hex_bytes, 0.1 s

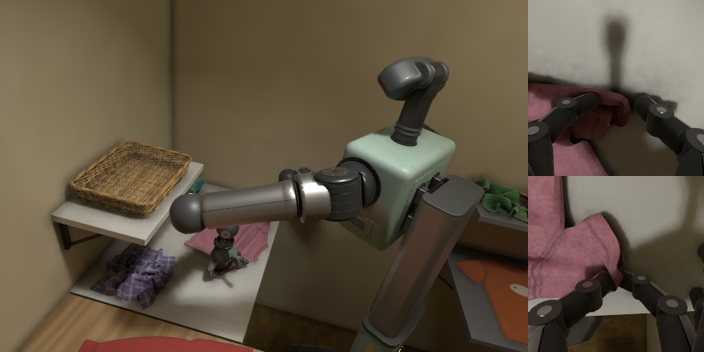R 150 1003 1243, -22 97 6, 21 -1 98, 0, tips 0 -11 144, 23 78 145, 0 5 148, -23 78 145. L -30 1011 911, -4 100 7, -76 1 -65, 34, tips 0 27 145, 23 -103 129, 0 -25 147, -23 -102 129. Base. Camera 1833, 7 53 84, 99 -13 0

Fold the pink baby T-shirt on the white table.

800800800800800800FEE8008008008008008008008008008008008008057FF80B800800800BBE800800800800800800800800800800800800800800800
